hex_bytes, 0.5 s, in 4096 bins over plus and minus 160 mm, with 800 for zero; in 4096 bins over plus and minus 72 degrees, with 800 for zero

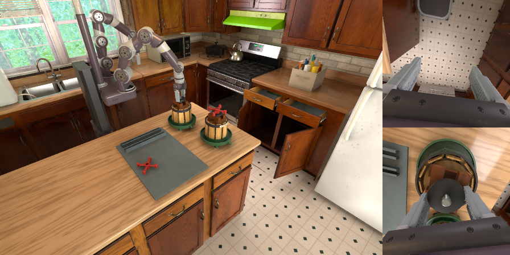R -97 642 1318, 0 100 0, 46 0 89, 67. L -499 505 1781, 1 100 0, -60 1 80, 94. Base. Camera 1777, -2 57 82, 100 3 0

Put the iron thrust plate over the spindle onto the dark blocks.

80380085980080080065E8007FF800800800800000800800800
